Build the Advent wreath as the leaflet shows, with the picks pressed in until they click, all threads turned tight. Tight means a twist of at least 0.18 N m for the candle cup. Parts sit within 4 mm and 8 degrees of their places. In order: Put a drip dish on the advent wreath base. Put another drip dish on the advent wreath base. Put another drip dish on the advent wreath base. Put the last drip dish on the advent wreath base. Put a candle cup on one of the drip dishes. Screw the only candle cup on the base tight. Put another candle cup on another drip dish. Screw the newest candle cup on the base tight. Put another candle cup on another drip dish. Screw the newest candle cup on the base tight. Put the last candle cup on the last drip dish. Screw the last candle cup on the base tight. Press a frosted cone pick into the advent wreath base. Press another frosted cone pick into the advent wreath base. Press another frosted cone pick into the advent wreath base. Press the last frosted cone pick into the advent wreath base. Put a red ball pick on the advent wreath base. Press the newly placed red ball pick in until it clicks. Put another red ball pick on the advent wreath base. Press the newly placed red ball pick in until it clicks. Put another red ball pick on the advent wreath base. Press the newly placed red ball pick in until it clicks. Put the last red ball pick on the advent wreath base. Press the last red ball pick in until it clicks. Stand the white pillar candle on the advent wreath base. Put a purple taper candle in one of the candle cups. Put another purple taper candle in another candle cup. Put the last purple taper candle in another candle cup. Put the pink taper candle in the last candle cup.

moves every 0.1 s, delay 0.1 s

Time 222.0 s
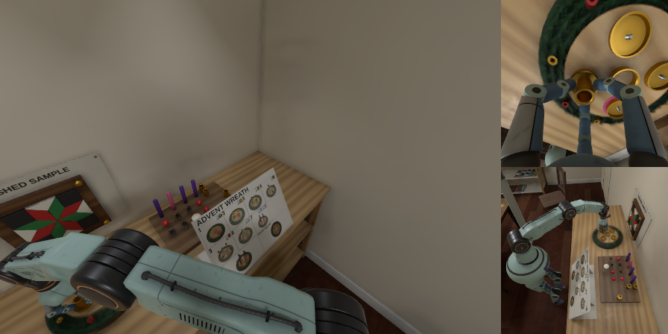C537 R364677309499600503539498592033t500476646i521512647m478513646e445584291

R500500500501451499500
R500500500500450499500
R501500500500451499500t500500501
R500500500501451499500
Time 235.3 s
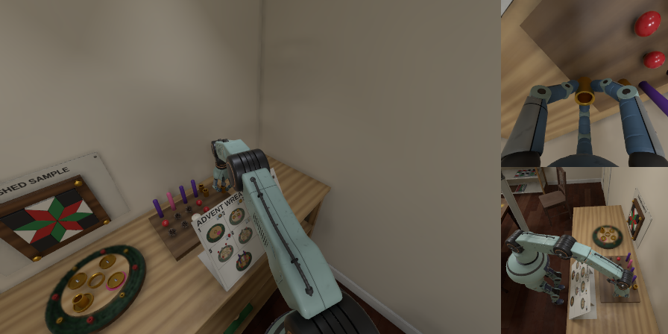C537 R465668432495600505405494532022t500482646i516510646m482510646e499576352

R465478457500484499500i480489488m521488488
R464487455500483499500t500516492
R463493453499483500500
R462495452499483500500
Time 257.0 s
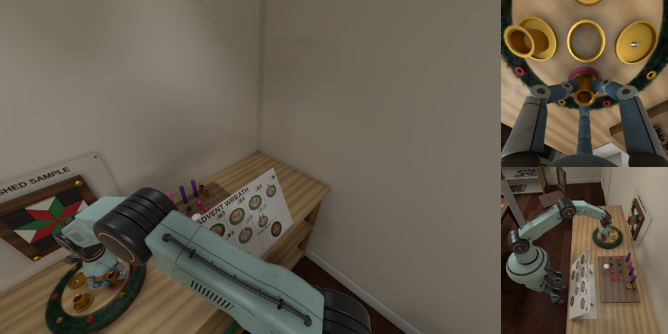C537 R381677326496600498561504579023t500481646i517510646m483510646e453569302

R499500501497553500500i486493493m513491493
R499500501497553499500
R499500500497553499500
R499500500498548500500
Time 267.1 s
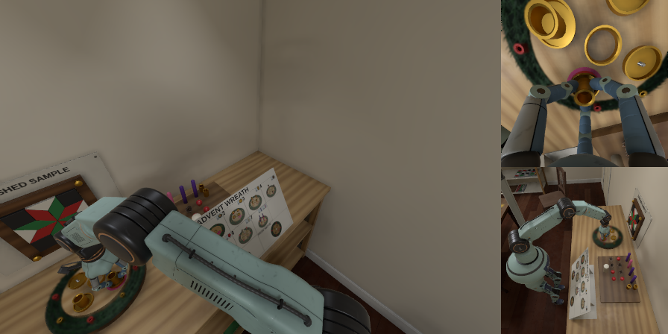C537 R381678326496600498513503599024t500480646i519507646m484512646e453569302

Rt500493500i505505500m493503500
Rt500492500i505507500m492503500
Rm495501500
Rt500498500i501503500
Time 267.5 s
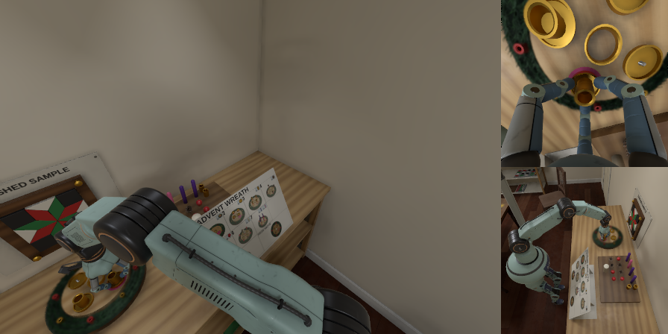C537 R381678326496600498513503599038t500473646i524512646m477514646e453569302

R500495500
R500486501
R504477508
R511471520500498500500
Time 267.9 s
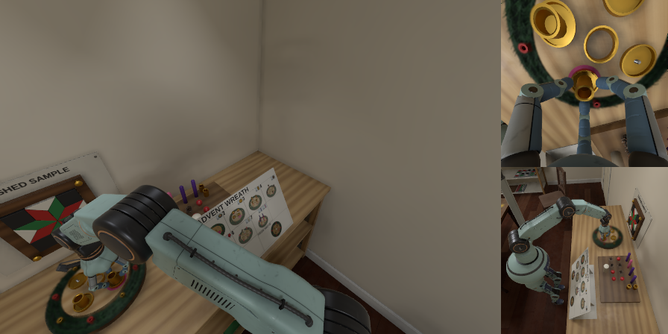C537 R381674327496600498513503599040t500472646i525514646m476514646e454568302

R519472533500493500500
R525477544501488501500
R528485550503485501500
R529491551504484500500
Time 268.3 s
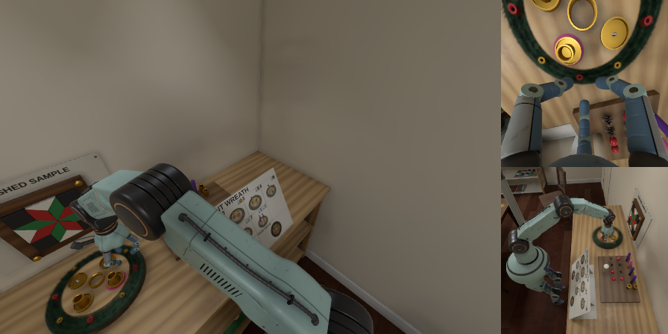C537 R390663342495600498500502600040t500472646i525514646m476514646e460560308

R529494551505484500500
R530495553506484501500
R530496553506484501500
R529497552507484500500
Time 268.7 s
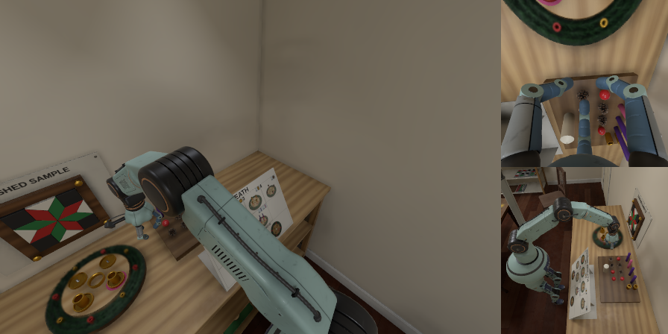C537 R404660368493600505473493596040t500472646i525514646m476514646e470556319

R529497551507483500500
R529497552507483500500
R530497552508484500500
R530497553508484499500
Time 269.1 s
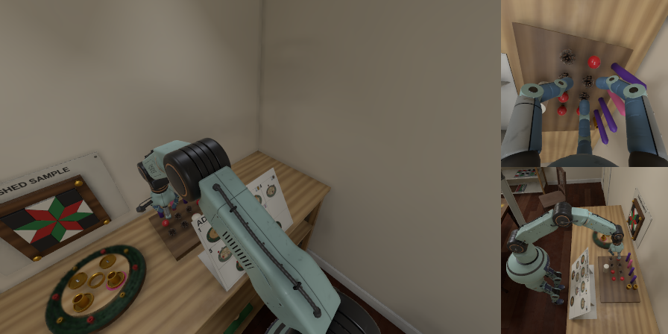C537 R417659391490599513451484585040t500472646i525514646m476514646e477556328

R530496552508484498500
R529497551507484498500
R529497552506484498500
R530497553506484498500
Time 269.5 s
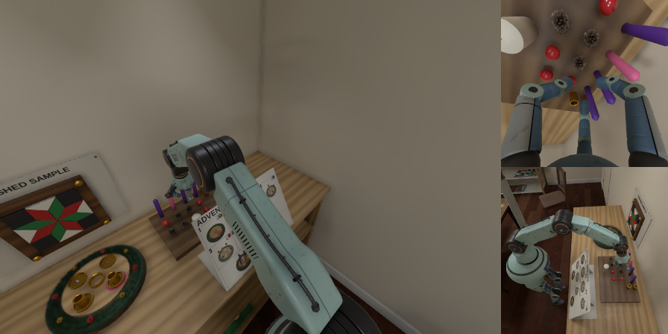C537 R429657414489597520431478569040t500472646i525514646m476514646e484561337

R528501550506485498500
R526509545505487497500
R520520535503491498500
R512531523502495499500
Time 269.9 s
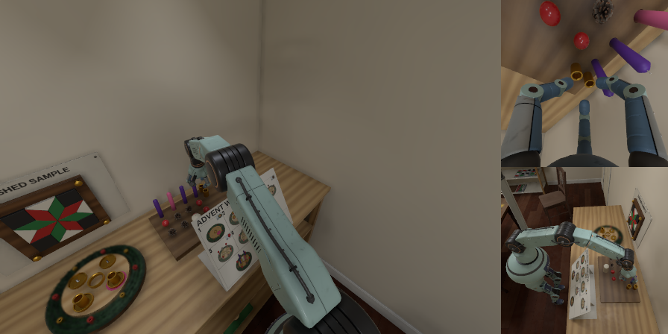C537 R439660432488596523419477554040t500472646i524514646m476514646e488569345

R506534512
R502529504
R500517501
R499507500
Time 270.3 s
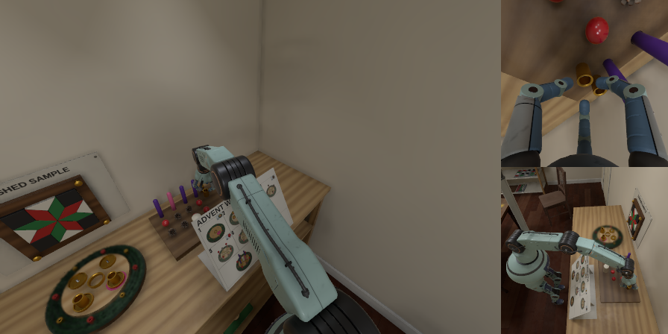C537 R442673436487596524417477551040t500472646i524514646m476514646e489582350

hold
R500500499
hold
hold
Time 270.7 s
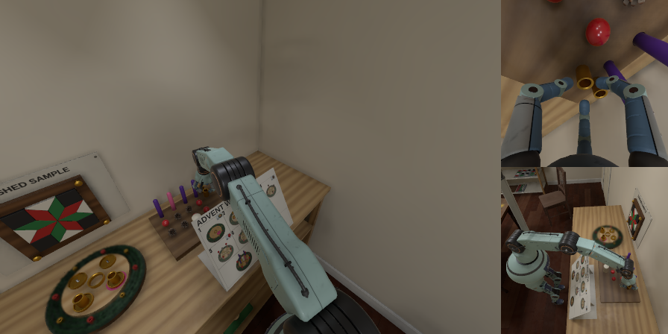C537 R442673436487596524418476551040t500472646i524514646m476514646e489582350

R498508500
R497516500500501500500
R497518500
R499515500500501500500
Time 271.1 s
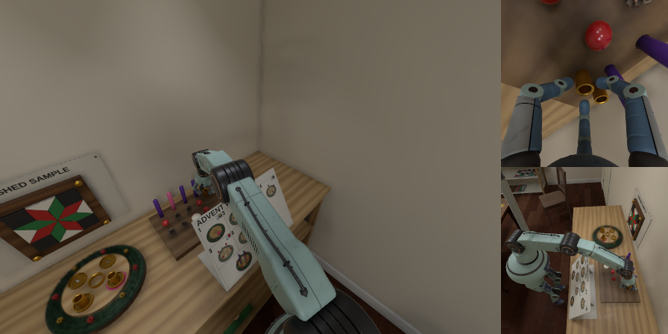C537 R441678436488596524418476552040t500472646i524514646m476514646e488585350

R500509499
hold
hold
hold
Rt500504500i496498500m504498500
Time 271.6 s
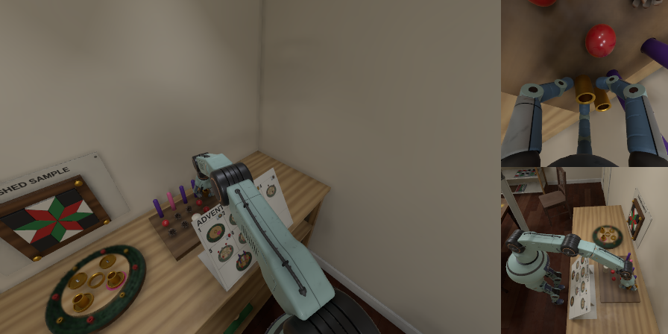C537 R441681436488596524418476553040t500472646i524514646m476514646e488588350

hold
Rt500504500i496498500m504498500
Rt500504500i496498500m504498500
Rt500504500i496498500m504498500
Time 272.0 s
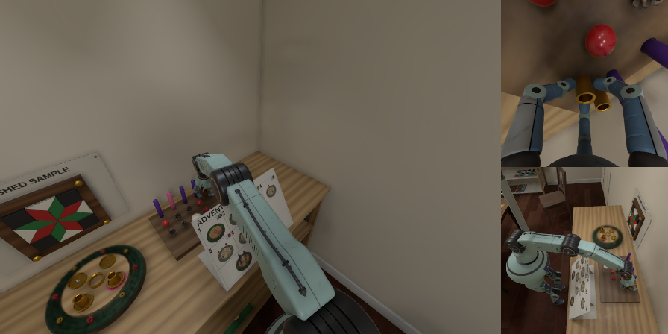C537 R441681436488596524418476553031t500477646i520512646m479512646e488588350

Rt500504500i496497500m504497500
Rt500504500i496497500m499500500
Rt500501500i499499500m501499500
Rt500506497i492495495m510494495
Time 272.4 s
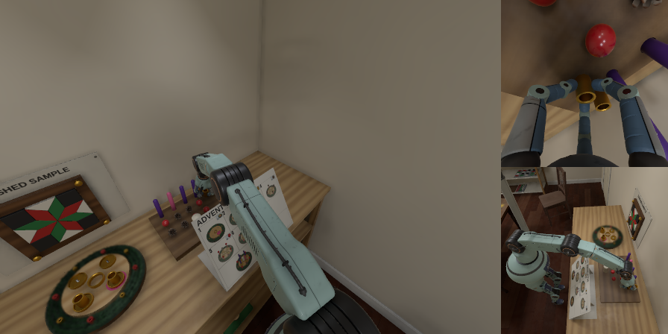C537 R441681436488596524418476553027t500480647i518511647m480512647e488588350

Rt500511495i486491492m517490491
R500499500t500511495i485491492
R500489500m515492493
R500477500t500511495i485493493
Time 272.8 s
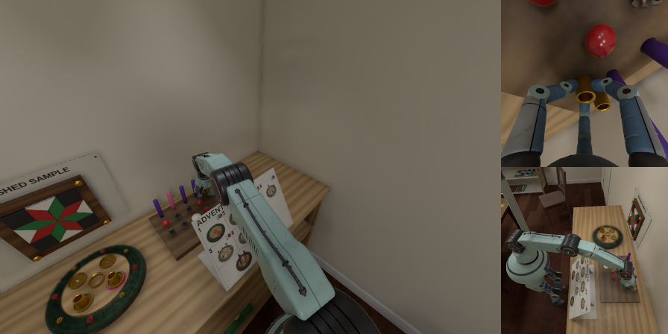C537 R441680436488596524418477553023t500480646i517509646m483510646e488588350

R499461498t500512494i484492492m515492493
R496450495500498499500
R490445488500493499500t500513494i482491490m517491491
R484450481499488499500t500515493i480490489m519489490
